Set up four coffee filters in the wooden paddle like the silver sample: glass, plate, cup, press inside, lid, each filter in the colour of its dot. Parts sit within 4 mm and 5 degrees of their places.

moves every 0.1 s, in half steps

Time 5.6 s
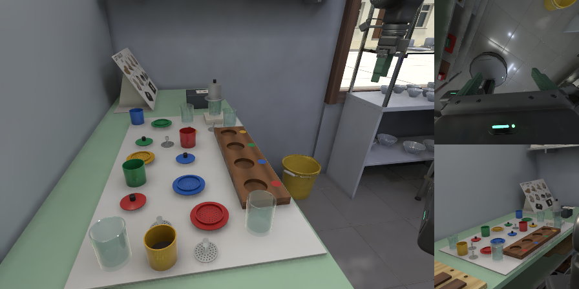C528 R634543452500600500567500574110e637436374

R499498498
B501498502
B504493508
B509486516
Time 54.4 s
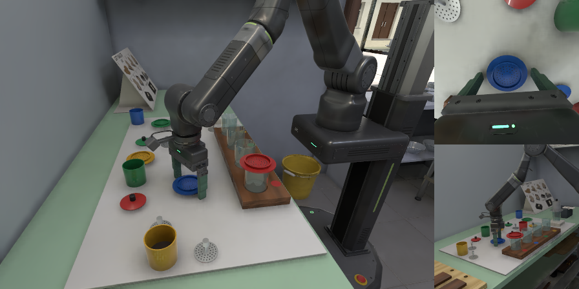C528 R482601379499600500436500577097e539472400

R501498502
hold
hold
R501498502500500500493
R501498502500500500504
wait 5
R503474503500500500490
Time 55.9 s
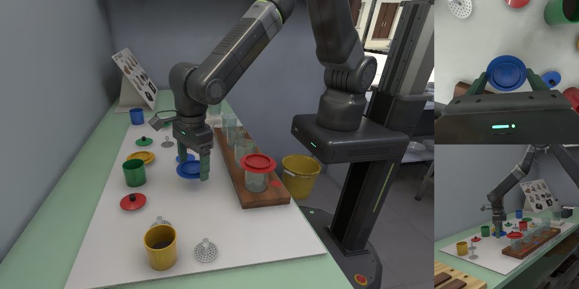C528 R486587382499600500436500577086e547461405

R572436543
R581450547
R585460548
R585468548
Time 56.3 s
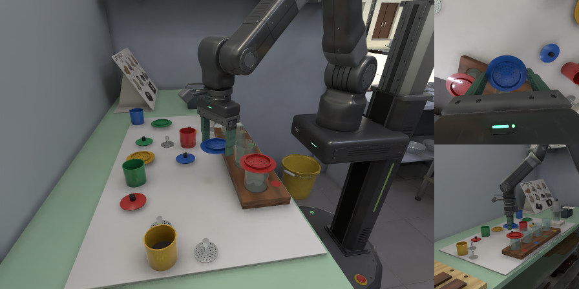C528 R503576391499600500436500577086e561448414

R583472547
R574484541
R562496534
R538508522
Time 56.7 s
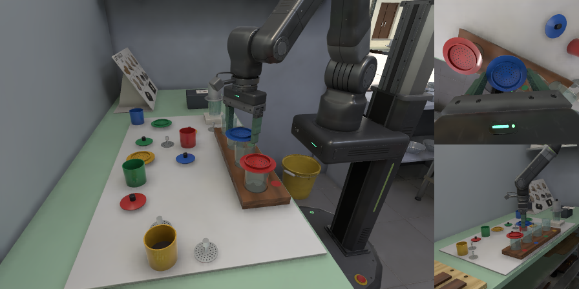C528 R519573400499600500436499577086e572441421

R520514511
R509512504
R503504503
hold
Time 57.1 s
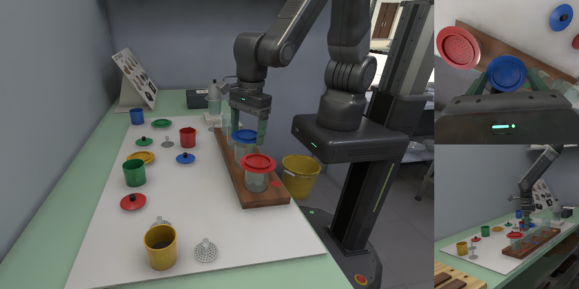C528 R521575401500600500436500577086e572441421

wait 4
R500500500
hold
hold
hold
R502508500
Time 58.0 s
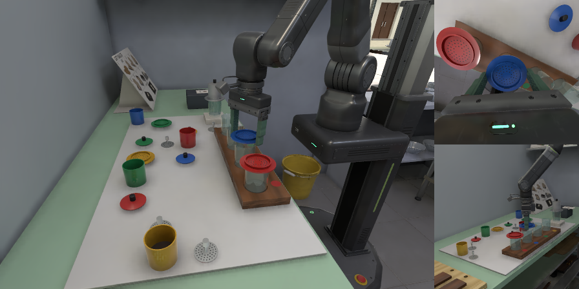C528 R521575401500600500436500577086e571441421

R500516500
R500520500
R501518502
R501512502
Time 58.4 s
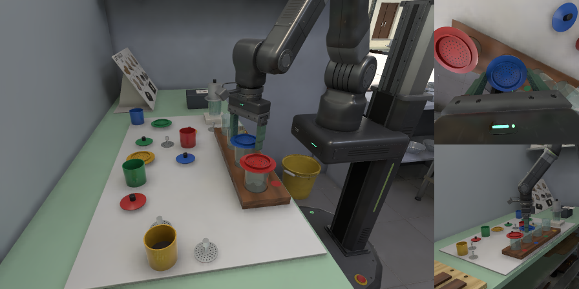C528 R521579401500600500436500577086e569443418

R501506502500500500518
R502502500
hold
hold
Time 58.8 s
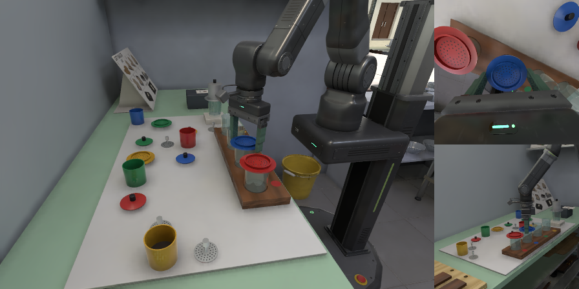C528 R521580401500600500436500577096e568443418

hold
hold
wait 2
R501476502
R495456503
